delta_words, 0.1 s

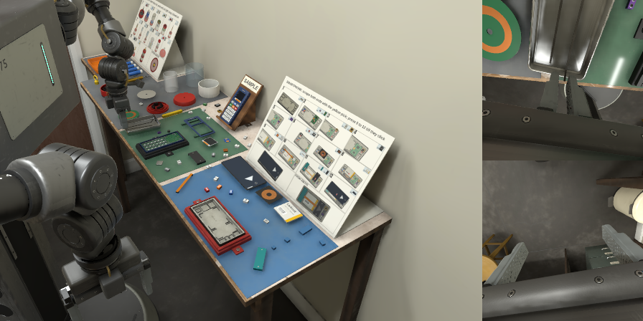R -217 619 415, 0 100 0, 81 0 59, 110. L -418 760 1245, 0 100 0, 45 0 -89, 13. Base. Camera 797, 0 60 80, 100 0 0

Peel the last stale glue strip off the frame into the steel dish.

R near 1 tipaway 0 L left 1 up 17 tipaway 0
